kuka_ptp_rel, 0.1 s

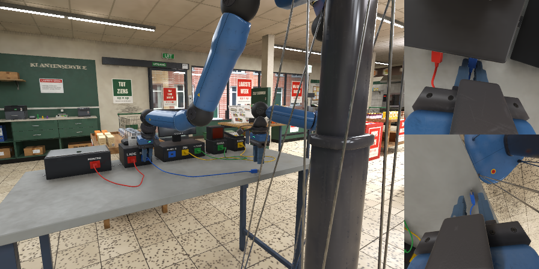R joints -49 -17 120 0 -102 155, 240 -30 59, 0 0 -100, -96 28 0, 28. L joints 20 20 72 6 -74 -20, 601 380 44, 32 1 -95, 1 -100 0, 16. Torso joints 803. Base. Camera -466 648 320, 87 -48 -15, -48 -87 -1

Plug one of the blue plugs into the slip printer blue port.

R: PTP_REL {A1 -0.18, A2 -0.11, A3 0.13, A4 -0.04, A5 0.03, A6 0.17}
L: PTP_REL {A1 0.12, A2 -0.63, A3 1.01, A4 0.05, A5 -0.34, A6 -0.09}
L: GRIP(0.0)
SET_base({forward 0.3, left 0.0, turn_left -0.02})
